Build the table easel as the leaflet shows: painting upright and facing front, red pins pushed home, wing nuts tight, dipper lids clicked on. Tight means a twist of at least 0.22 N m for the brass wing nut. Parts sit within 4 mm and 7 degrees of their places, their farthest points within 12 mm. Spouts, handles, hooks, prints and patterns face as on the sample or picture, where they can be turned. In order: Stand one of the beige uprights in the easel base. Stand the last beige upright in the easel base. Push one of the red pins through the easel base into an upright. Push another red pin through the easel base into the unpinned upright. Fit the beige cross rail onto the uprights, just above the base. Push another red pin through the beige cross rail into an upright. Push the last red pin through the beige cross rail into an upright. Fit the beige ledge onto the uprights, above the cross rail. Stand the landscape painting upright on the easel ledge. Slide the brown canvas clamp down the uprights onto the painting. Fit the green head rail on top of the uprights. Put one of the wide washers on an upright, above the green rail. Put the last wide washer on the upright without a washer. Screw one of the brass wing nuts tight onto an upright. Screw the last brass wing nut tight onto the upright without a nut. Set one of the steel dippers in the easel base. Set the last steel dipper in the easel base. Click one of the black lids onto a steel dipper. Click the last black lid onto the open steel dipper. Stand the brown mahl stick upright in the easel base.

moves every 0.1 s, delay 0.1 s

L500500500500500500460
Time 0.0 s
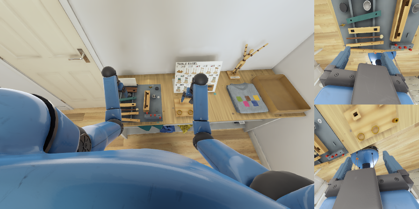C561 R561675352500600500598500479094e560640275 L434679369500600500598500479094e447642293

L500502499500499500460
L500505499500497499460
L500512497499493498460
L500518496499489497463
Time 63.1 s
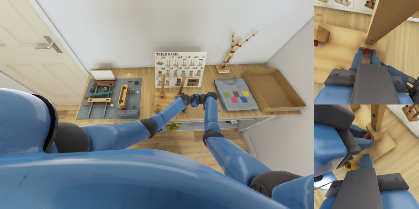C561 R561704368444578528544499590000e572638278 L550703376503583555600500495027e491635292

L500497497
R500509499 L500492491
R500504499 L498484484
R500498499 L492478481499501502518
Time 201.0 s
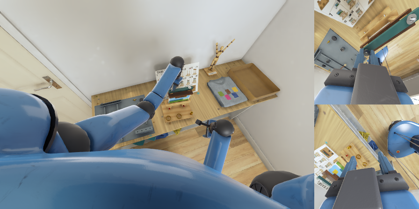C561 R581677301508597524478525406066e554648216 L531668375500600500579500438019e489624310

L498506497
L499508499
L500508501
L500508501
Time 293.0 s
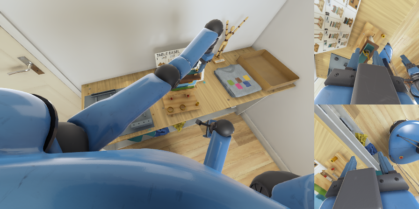C561 R581677301508597524478525406066e554648216 L565627382500600501561501421041e513579323

L500499500500445499500
L499500500499445500500
L499500500499446500500
L500499500500446500500
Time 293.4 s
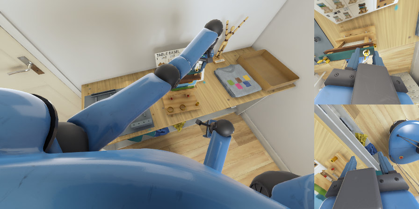C561 R581677301508597524478525406066e554648216 L565627382500600500600500493041e513579323

L500500500500445500500
L500500500500445500500
L500500500500445500500
L500500500500445500500
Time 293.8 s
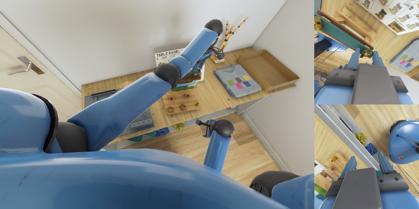C561 R581677301508597524478525406066e554648216 L565627382500600500572500569041e513579323

L500500499500446500500
L500499499501446500500
L500500500501445500500
L500500500500447500500
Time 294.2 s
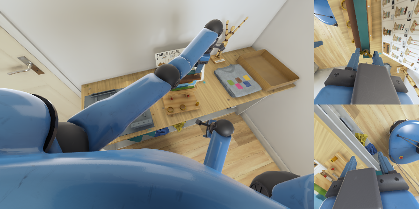C561 R581677301508597524478525406066e554648216 L565627382500600500508500600041e513579323

L500499500500454499500
L500499500500464499500
L499500500500479500500
hold
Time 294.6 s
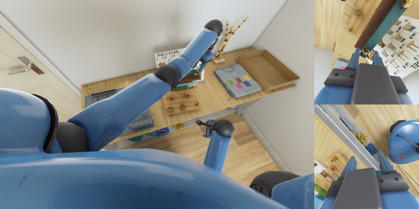C561 R581677301508597524478525406066e554648216 L565627382500600500440500580041e513580323

hold
L500500500500500500460
hold
L500499500
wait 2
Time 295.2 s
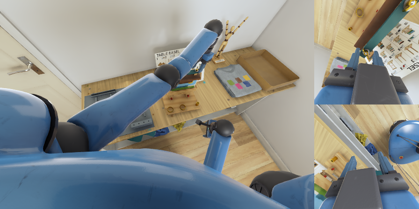C561 R581677301508597524478525406066e554648216 L565627382500600500437500578041e513580323

hold
hold
hold
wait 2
L500500499500513500500
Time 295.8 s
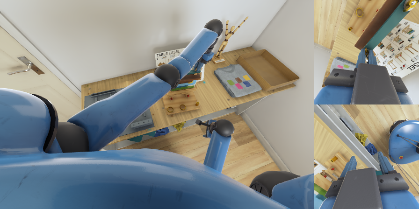C561 R581677301508597524478525406066e553648216 L565627382500600500438500578012e513579323

L500500499500527500500
L500500500500540500500
L500500500500550500500
L499500500500554500500
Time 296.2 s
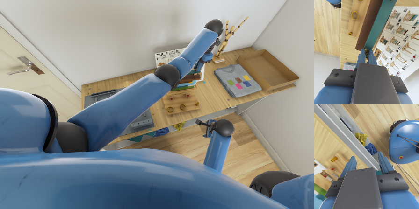C561 R581677301508597524478525406066e553648216 L565627382500600500470500595012e513579323

L499500500500554500500
L499500500500555500500
L500500500500555500500
L500500500500555500500
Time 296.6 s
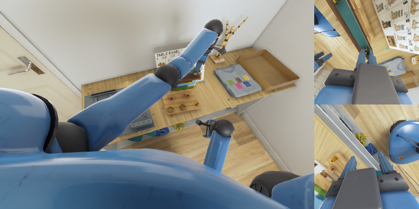C561 R581677301508597524478525406066e553648216 L565627382500600500550500587012e513580323

L500500500500555500500
L500500500500555500500
L500500500500554500500
L500500500500545500500
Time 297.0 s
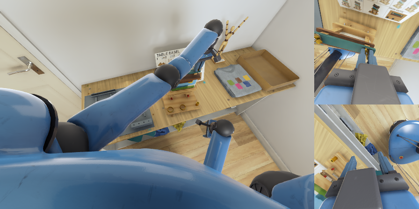C561 R581677301508597524478525406066e554648216 L565627382500600500598500522012e513580323

L500500500500533500500
L501500500500519500500
L501500500500508500500
hold
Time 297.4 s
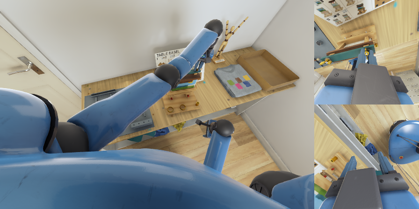C561 R581677301508597524478525406066e554648216 L565627382500600500596500474012e513579323

hold
L500500500500499499500
L500500500500497499514
R500500500
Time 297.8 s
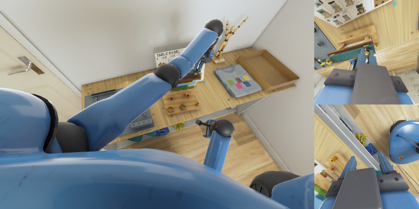C561 R581677301508597524478525406066e554648216 L565627382500600500596500473012e513580323

hold
hold
hold
hold
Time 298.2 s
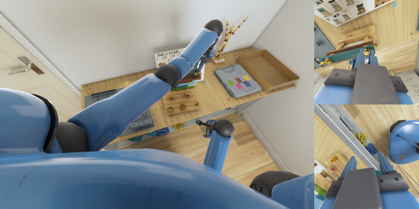C561 R581677301508597524478525406066e554648216 L565627382500600500597500475024e513580323

L500499500
L500493500
L500485501
L497476505501500499500
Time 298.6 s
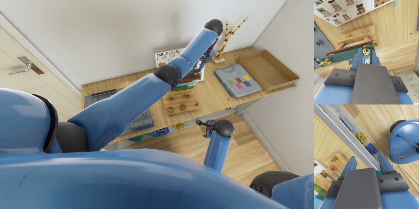C561 R581677301508597524478525406066e554648216 L565627382500600500597500475026e513579323

L491473512502501498500
L480486524505503496500
L470503534507505494526
L464516537508505494500
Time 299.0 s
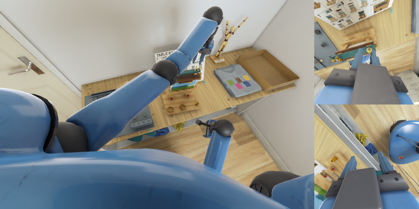C561 R581677301508597524478525406066e553648217 L562617387503600503596498474026e510578326

L461521533508505495500
L459524526508505496500
L457524519508506497500
L456524511506506498500
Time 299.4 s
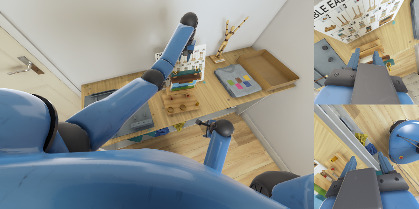C561 R581677301508597524478525406066e554648216 L547624401512598514594494466041e498594328

L454525504505506498500
L454526498504506498500
L454526492503506499500
L455525487502506500500
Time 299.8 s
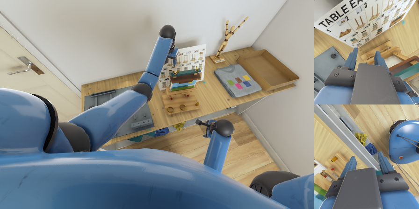C561 R581677301508597524478525406066e553648216 L527635405517596522590494456052e484612325

L456525483501505500500
L456524481500505500500
L456523480500506500500
L456523481501506500500
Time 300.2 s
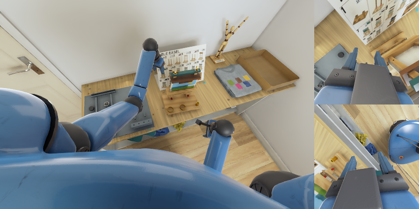C561 R581677301508597524478525406066e554648216 L507646399520595523586494449052e472626316

L455522481501506499500
L455521481501506499500
L454521482502505500500
L454520483502505500500
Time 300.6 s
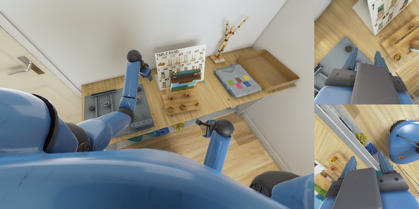C561 R581677301508597524478525406066e554648216 L484657389524595522580494440052e461636305

L454519483502505499500
L453518484502504499500
L452518484503504500500
L452517484503505500500
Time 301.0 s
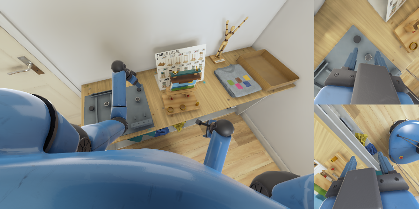C561 R581677301508597524478525406066e554648216 L464666382527593524575495434052e452642294

L451516484502505500500
L451515484502504500500
L452514484502504500500
L451513482502505501500
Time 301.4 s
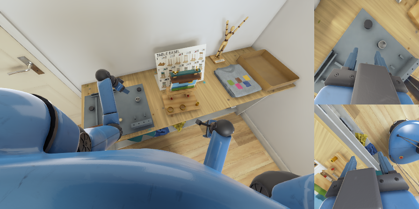C561 R581677301508597524478525406066e554648216 L445672376529592525570497429052e445645287

L451512481502505500500
L452512481501505500500
L453512481501506500500
L458515482501505500500
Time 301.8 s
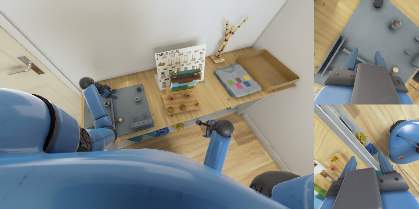C561 R581677301508597524478525406066e554648216 L421679367532591526564500423052e439645283

L466519483501504499500
L480518489
L491514495500501500500
L497508498
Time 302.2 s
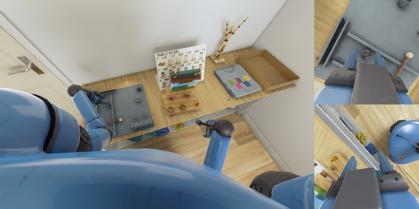C561 R581677301508597524478525406066e554648216 L406686360535590525559500419052e434644282

hold
L500500500500500501500
hold
hold
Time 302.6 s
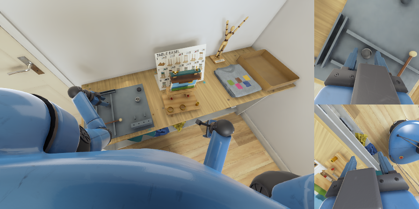C561 R581677301508597524478525406066e554648216 L405688359534590525559500419052e434644282

L501502500
L501506499
L501511499
L501514499
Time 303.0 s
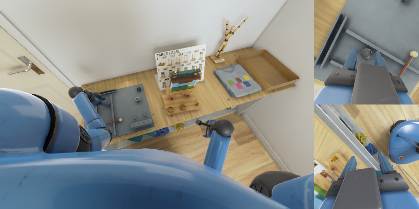C561 R581677301508597524478525406066e554648216 L405690359534591525559500419052e434645282

L501512499
L501509499
L500505500
L500502500
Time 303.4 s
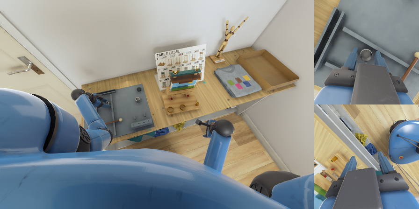C561 R581677301508597524478525406066e554648216 L406695359534591525559500419052e435645281

hold
L500500500500500500460
L500500500500500500460
L500500500500500500460
L500499500500500500460
